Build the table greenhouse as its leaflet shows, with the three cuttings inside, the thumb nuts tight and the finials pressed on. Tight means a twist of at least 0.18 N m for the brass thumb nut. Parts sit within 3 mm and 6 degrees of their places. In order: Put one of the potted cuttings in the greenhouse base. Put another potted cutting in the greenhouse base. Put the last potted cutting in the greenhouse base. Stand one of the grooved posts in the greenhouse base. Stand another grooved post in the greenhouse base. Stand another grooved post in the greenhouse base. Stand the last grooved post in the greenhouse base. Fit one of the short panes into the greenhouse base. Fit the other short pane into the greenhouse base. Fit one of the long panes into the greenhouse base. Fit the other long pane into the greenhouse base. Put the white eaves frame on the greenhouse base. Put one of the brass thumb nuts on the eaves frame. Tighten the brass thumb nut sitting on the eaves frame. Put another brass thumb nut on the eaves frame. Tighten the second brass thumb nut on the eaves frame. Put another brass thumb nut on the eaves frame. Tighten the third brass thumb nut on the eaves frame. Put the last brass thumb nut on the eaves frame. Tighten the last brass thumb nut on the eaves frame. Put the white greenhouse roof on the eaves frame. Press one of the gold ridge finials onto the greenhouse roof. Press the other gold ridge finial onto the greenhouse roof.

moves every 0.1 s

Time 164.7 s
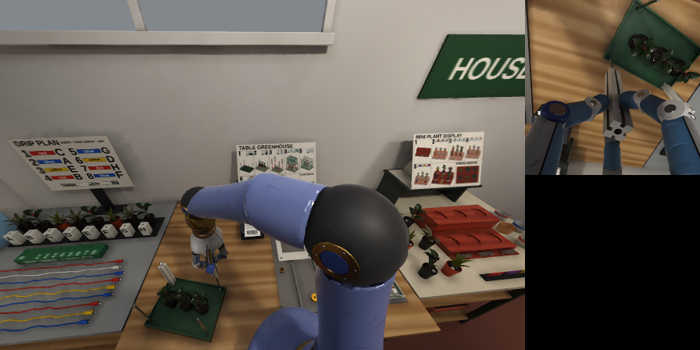C535 R460637324495600502402494517015t500488646i515508646m485508646e523540278

R500527500
R500538500
R500543500
R500542500500500501500
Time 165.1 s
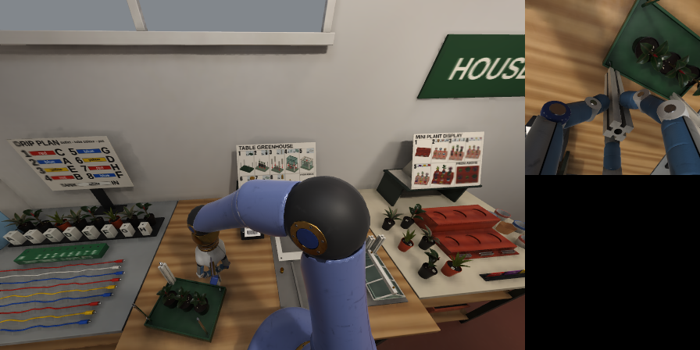C535 R460654323495600501402495517015t500488646i515508646m485508646e519543286

R500538500499500502500
R501530499499500502500
R500522500499500502500
R500512500
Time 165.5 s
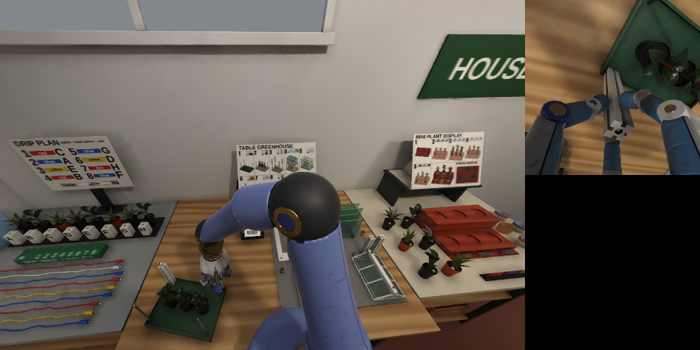C535 R460666323493600500402493517015t500488646i515508646m485508646e515547293

hold
Rt501504498
Rt501504498
R500500500t501504498
R499502499t501504498
